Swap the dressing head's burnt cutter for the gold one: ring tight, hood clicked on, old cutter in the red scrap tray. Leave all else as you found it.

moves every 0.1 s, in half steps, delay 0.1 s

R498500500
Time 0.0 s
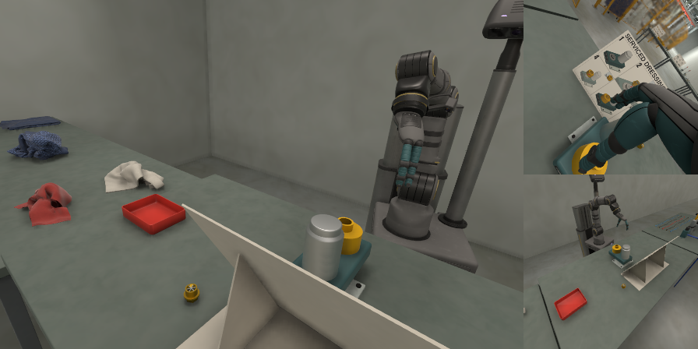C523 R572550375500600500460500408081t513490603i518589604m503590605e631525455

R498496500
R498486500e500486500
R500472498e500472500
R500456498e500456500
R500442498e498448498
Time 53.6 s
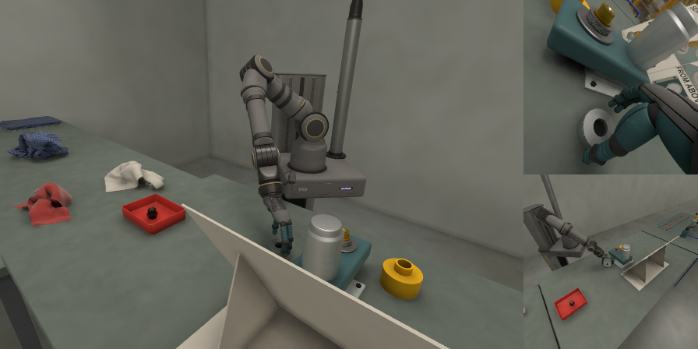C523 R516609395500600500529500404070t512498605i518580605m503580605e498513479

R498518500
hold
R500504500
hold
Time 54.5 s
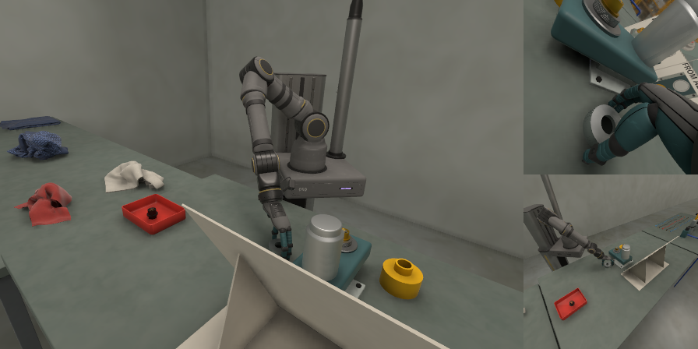C523 R516612395500600500529500404066t513499605i518578605m503578605e498513478

Rt500504500i500496500m500495500
Rt500504500i500495500m500495500
Rt500504500m500495500
Rt500504500i500496500m500495500
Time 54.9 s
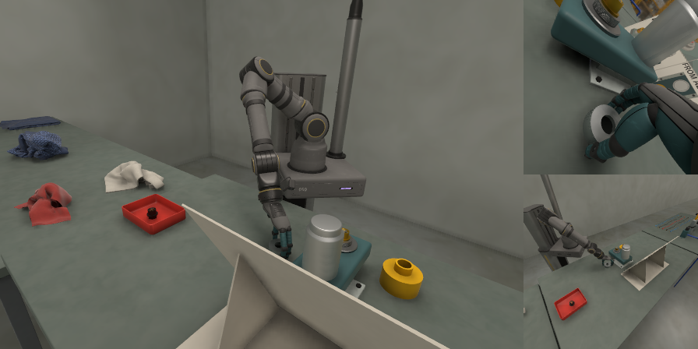C523 R516612395500600500529500404056t513504605i517572605m503572605e498513478

Rt500504500i500495500m500495500
Rt500499500m501500500
Rt500502500i500499500m500499500
Rt500510500i500496500m500497500
Rt501518499i500491499m500494499
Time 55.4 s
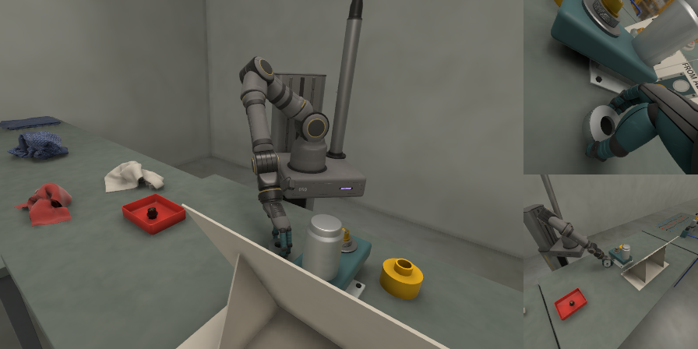C523 R516612395500600500529500404050t513507605i518569605m503569606e498513478

R500488498t501519498i500490499
R500470498t501519498i500488499m500492499
R506442500500502500500
R516416503500506500500
R544404507502518500500i499488498m501492498
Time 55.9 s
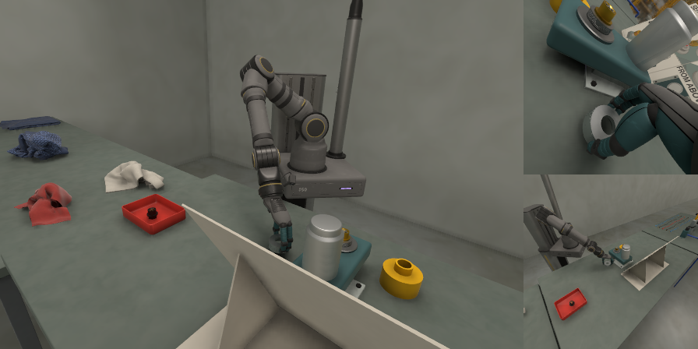C523 R517604395500600500528500404049t513507605i518569606m503569606e500510482

R584410511502534500500
R610426506502546500500
R616440494502550500500
R609446476500552500500e679442482
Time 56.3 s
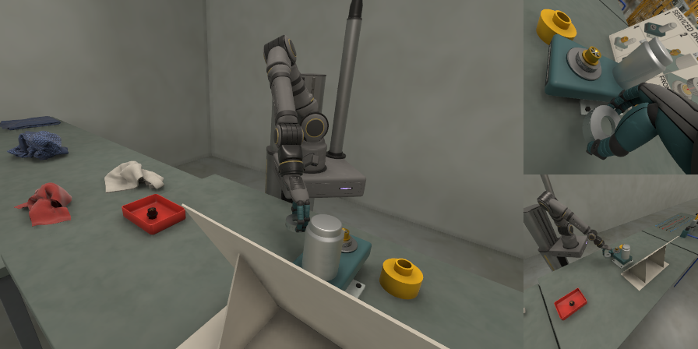C523 R531591396500600501507501400049t513507605i518568605m503568605e524493481

R594446453500550500500
R582444431498548500500
R569456422496544500500
R554482428496536500500
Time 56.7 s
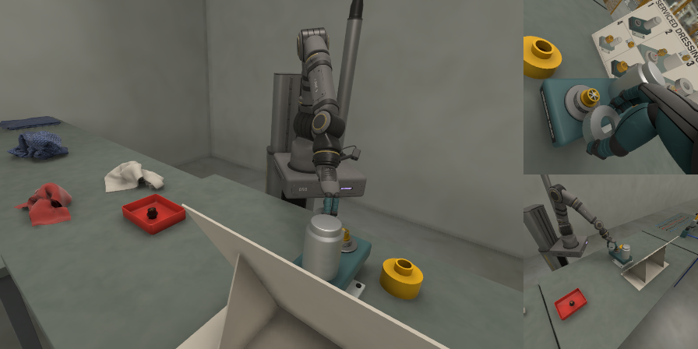C523 R545583388500600501481501402049t513507605i518568605m504568605e540490476

R540510447498526500500
R521530469
R510534486
hold
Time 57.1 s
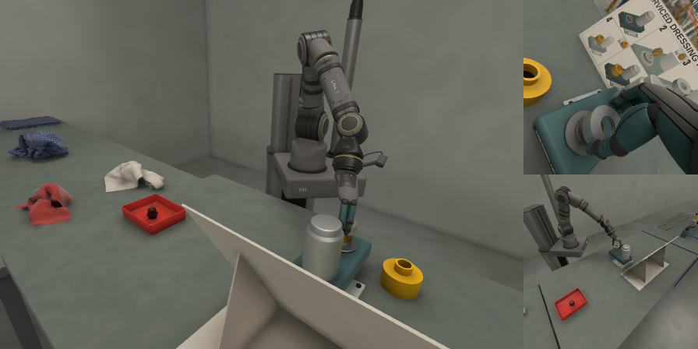C523 R550586381500600501470501405049t513507605i518568605m503568605e539493468

hold
hold
hold
R498502494512502496500
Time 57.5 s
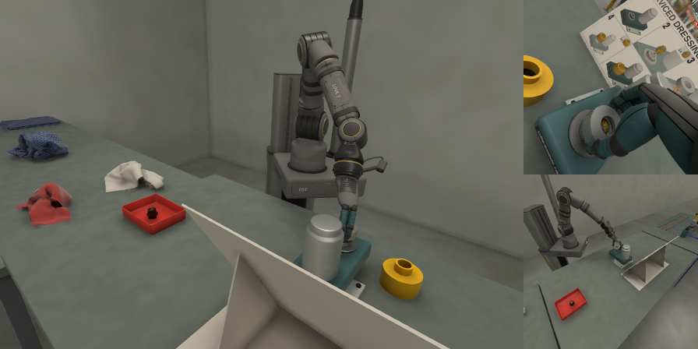C523 R550587381500600500470500405049t513507605i518568605m504568605e539494467

R496504490524502493500
R498506488528502491500
R498508492524500491500
R500506500516500495500
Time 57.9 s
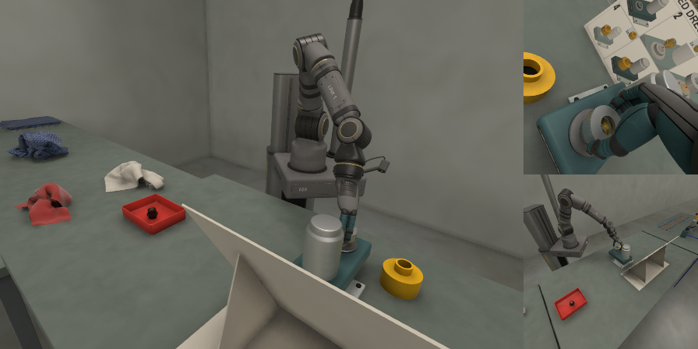C523 R550588380504599513469514406049t513507605i518568605m503568605e535497463

R502504506508500496500
R502502508502500498500
R502502508496500500500
R502502506488506504500
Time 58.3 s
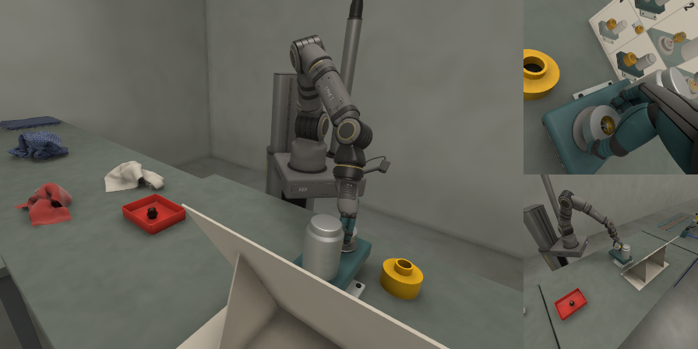C523 R551589381505599516469517406049t513507605i518568605m503568605e534497463

R500506504480514507500
R500508502476526509500e534490507
R500510500478540511500
R498510498484560509500
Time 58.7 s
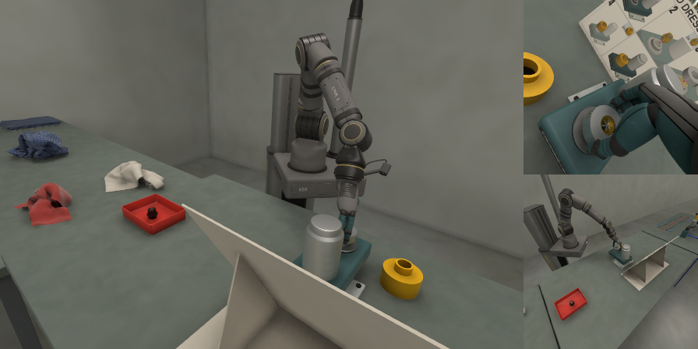C523 R551590381502600504458505409049t513507605i518568605m504568605e539495464

R498512498492582506500
R496508498496606502500
R496504498498626502500
R496504500500632502500
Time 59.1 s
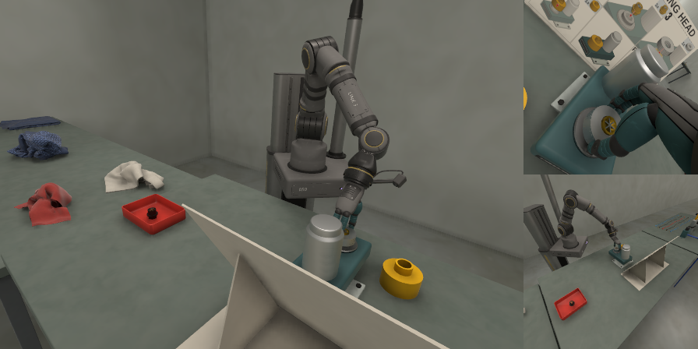C523 R550591380501600500419501442049t512507605i518568605m504568605e543499456

R498504500500632502500e525566421
R498504502502630500500
R498504502502622500500
R500502502502588500500
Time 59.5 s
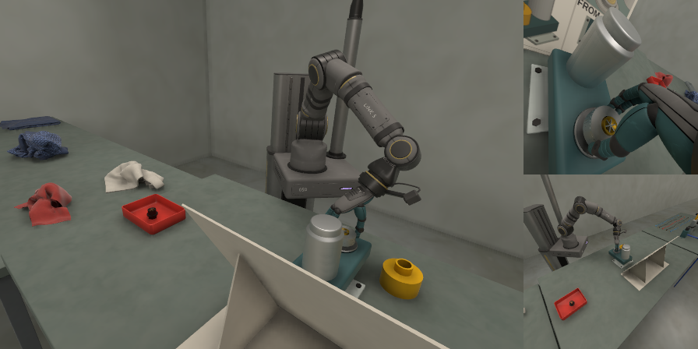C523 R550591380501600500401501510049t512507605i518567605m504568605e546509444

R500502502
hold
R500502500500506500500
Rt503519498i499490499m500493499
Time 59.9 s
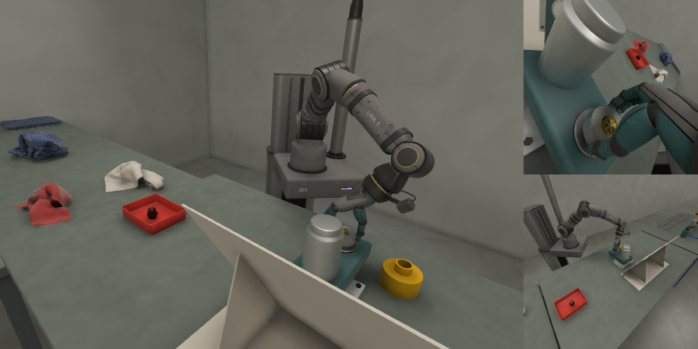C523 R550591380500600500405500531049t512507605i518568605m504568605e548513441

hold
hold
R500500502t501510500i500495500m500496500
R498498504t499500500i500499500m501500500
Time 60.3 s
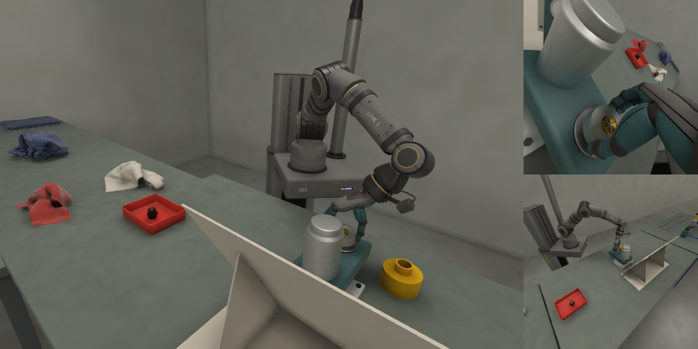C523 R550591381500600500405500531049t513507605i518568605m503569605e548513441

R494498506t499499500i500501500m500501500
R490498506t499498500i500501500m500502500
R484498501t499499500i500502500m500502500
R478498495t499499500i500503500m500503500
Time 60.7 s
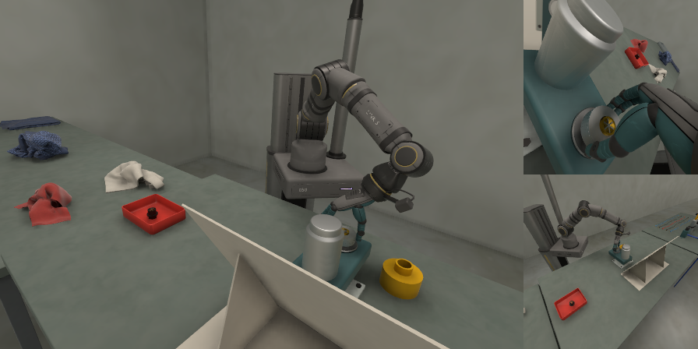C523 R549591381500600500405500531056t513502605i518569605m504570605e547512442

R470500487t499496500i500509500m500508500
R461500483
R448500484
R438500492
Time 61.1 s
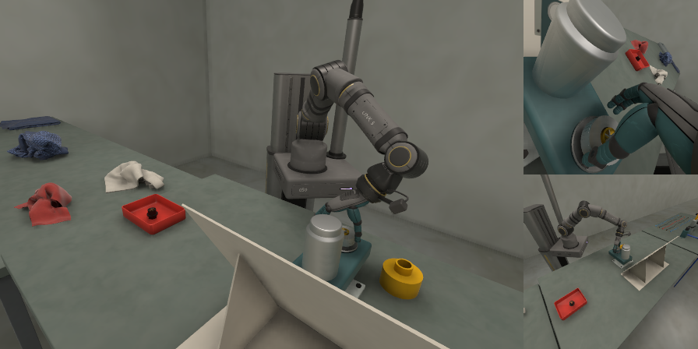C523 R544591379501600500405501531073t513492603i518578605m504578605e546513441

R438500512t500507502m500501500e470484513
R443500534t497510502
R466500553t493512502
R492500564t490511501
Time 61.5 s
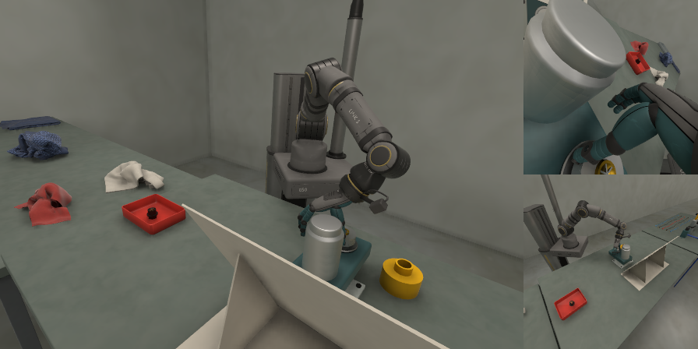C523 R535591381500600499405501532069t526496604i518578605m504578605e541510444

R522502561t484508501
R546504548t482500500
R561506518t483493499
R564504490t489488498
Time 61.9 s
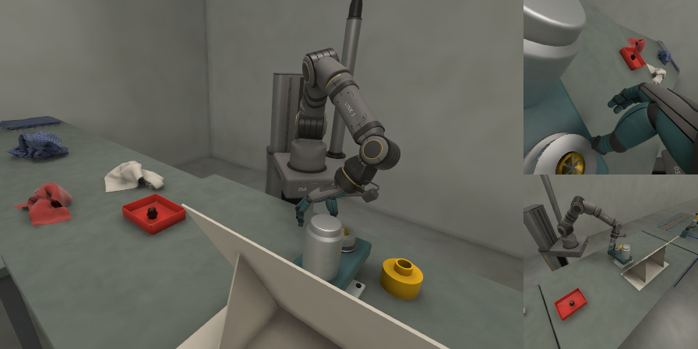C523 R539591390501600500405501532054t508512605i518578605m504578605e543505448

R551504464t496486498
R530502447t502487498
R502500440t507489499
R476500443t510493500
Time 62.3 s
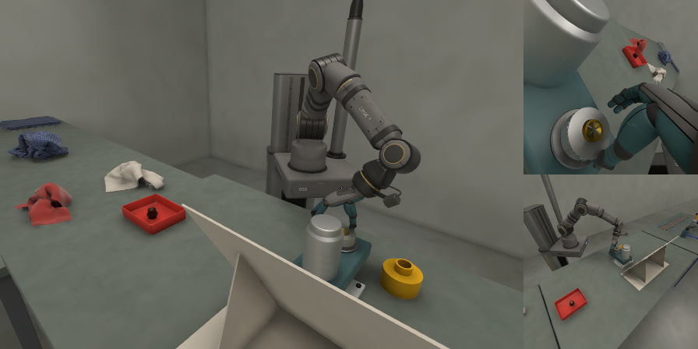C523 R546592384500600500405500531070t500495602i518578605m504578605e546510443

R453500458t513498501
R439500480t513502502
R436500510t509507502e470488513
R445500536t502509502
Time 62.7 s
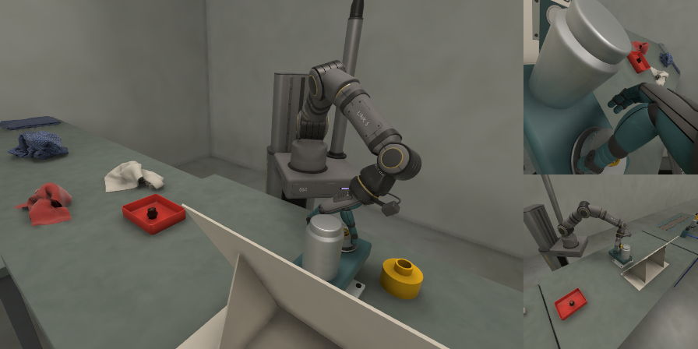C523 R539592379501600500405500531076t520490603i518578605m504578605e544513442

R468500555t496510502
R494500562t494508502
R526500557t490506502
R549502544t486500501
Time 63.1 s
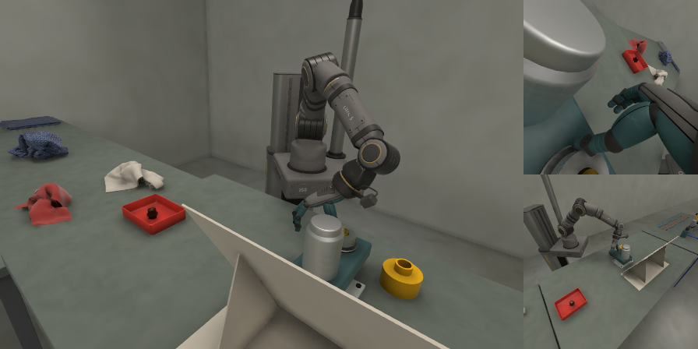C523 R535591387500600499406501533059t529507605i518578605m504578605e541507447

R564506516t484493500
R566506488t483486499
R555508460t487479498
R536506443t496477497
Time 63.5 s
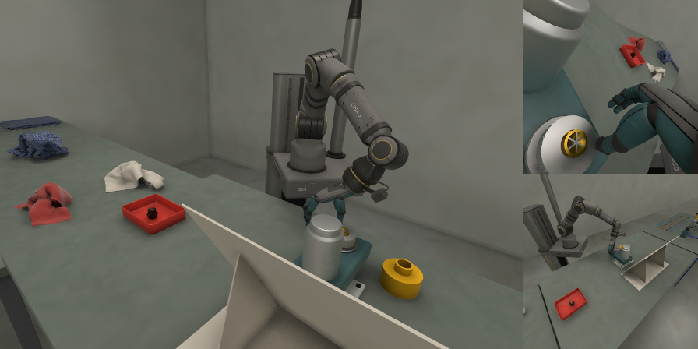C523 R544591388501600500405501531058t502507604i518578605m504578605e544507446

R516504452500500502500t504482497
Rt509490499
R500500490t509496500
Rt507504502
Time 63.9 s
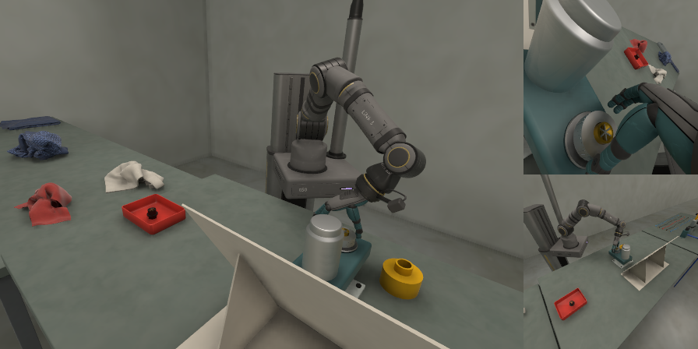C523 R546592382500600500405500531076t508489602i518578605m504578605e546512443

Rt505509502
Rt503510502
R492500492t503510502
R479500479t503509501
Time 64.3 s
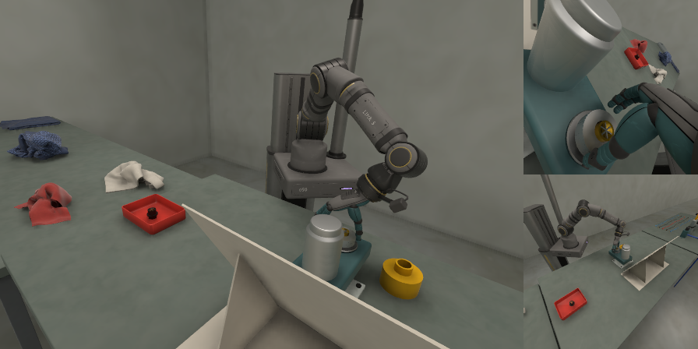C523 R547592382500600500405500531071t511495604i518578605m504578605e546512442

R465500473t503510501
R449500476t503511501
R438500494t501512501
R437500516t498512501e469484515
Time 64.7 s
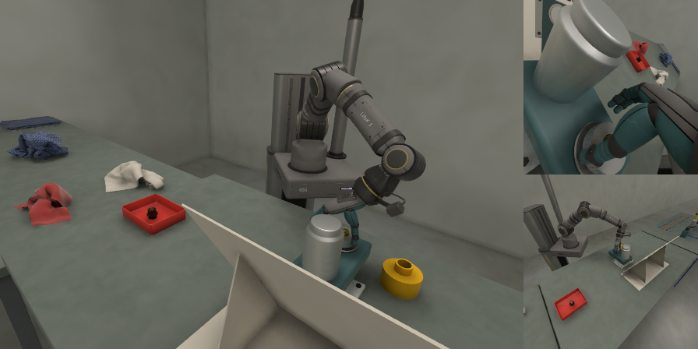C523 R541592378500600500405500531069t519497604i518578605m504578605e545513441

R449500536t494512501
R468500551t491509501
R484500558t489505500
R490502552t487500500
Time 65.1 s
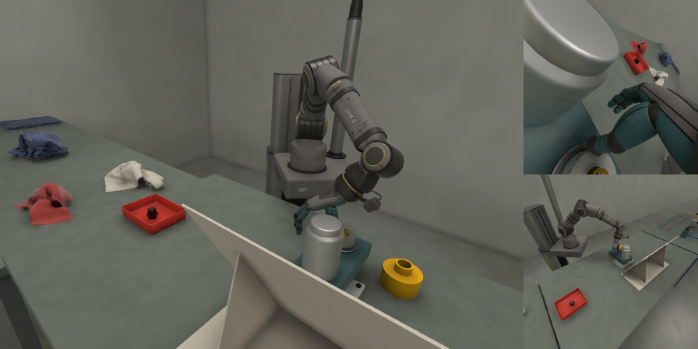C523 R534592384500600500405500532056t517510605i518578605m504578605e541509445

R502500548t490496499
R520500551t494493499
R543500545t502493500
R565500528t504494500
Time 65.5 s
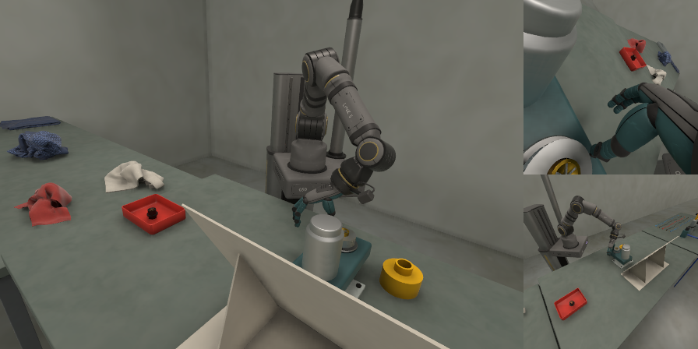C523 R537592392500600500405500531061t508504604i518578605m504578605e542504450

R574500498t504496500
R573500468
R556500442
R534500425t501499500e514554448
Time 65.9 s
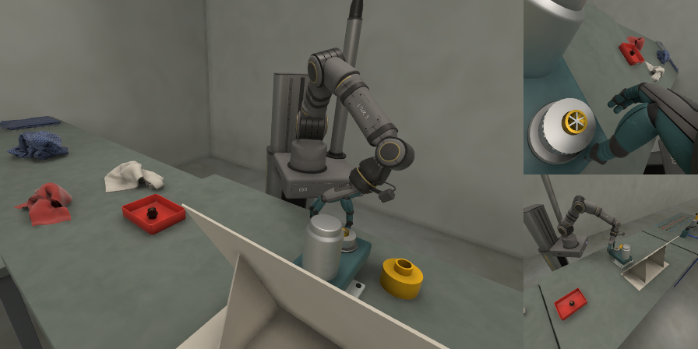C523 R548592390500600500405500531065t512501604i518578605m504578605e546507446

R514500430500478500500
R504500452500436498500
R499500478498396498500
R498498494498372498500
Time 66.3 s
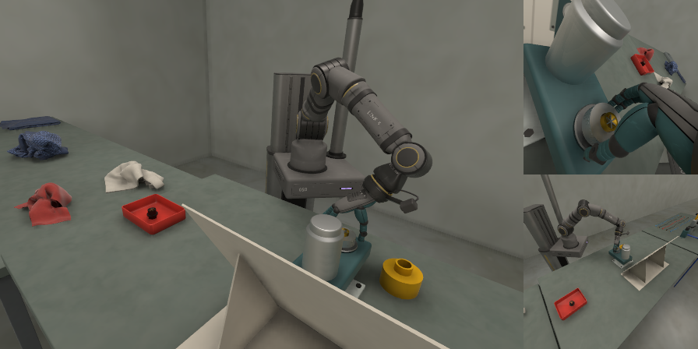C523 R550592380500600500400500506066t513500604i518578605m504578605e546509444

R500498502498364500500e471432579
R502498502500362500500
R502498504500362500500
R500500504500362500500
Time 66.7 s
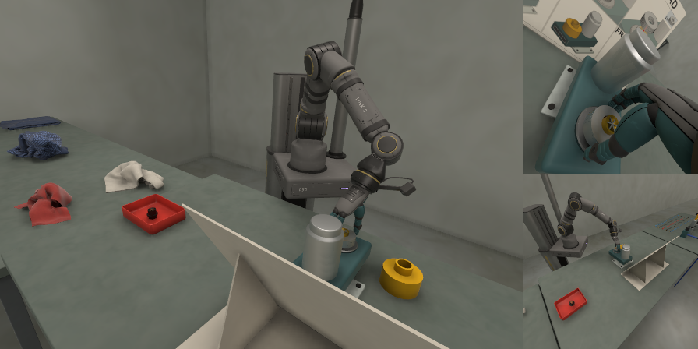C523 R550592380500600500424500436066t513500604i518578605m504578605e542499457

R500500504500366500500
R500500504500374500500
R500500502500388498500
R498498500498422498500
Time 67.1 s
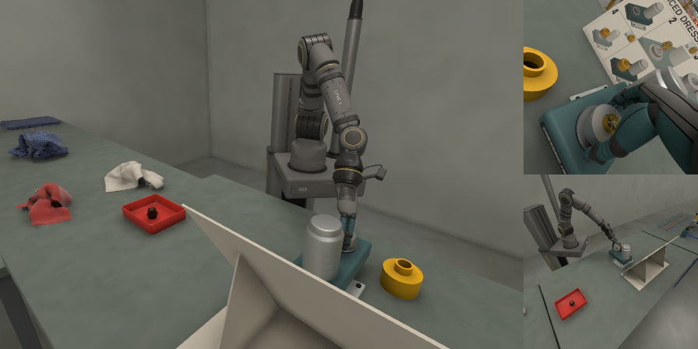C523 R551592381499600501485501401066t513500604i518578605m504578605e537495465

hold
hold
hold
hold
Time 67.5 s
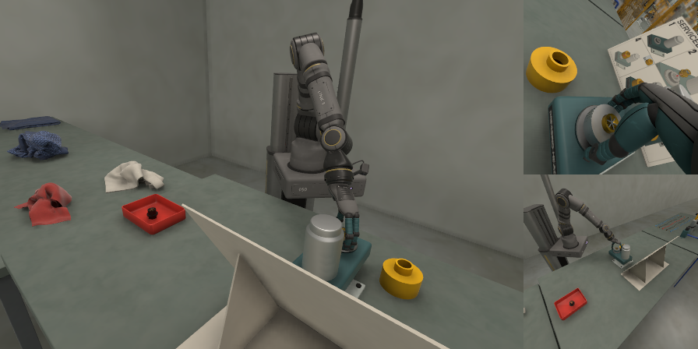C523 R551592381500600500503500400066t513500604i518578605m504578605e533495466

hold
Rt500505500i500495500m500495500
hold
Rt500505500i500495500m500495500
Rt500505500i500495500m500495500
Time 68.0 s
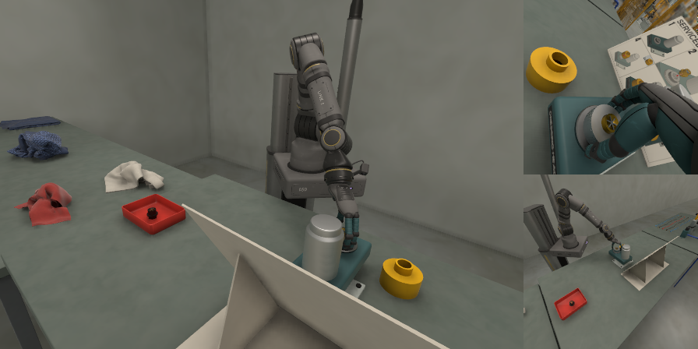C523 R551592381500600500503500400055t513505604i518573605m504573605e533495466

Rt500505500i500495500m500495500
Rt500505500i500495500m500495500
Rt499500500i500499500m500499500
Rt501516499i499490500m500495499
Rt502532494i499479497m500489498
Rt504543486i499471493m500485496
R498500500500508500500m500485496
R498500498500522500500t504542485i499470492m501482496
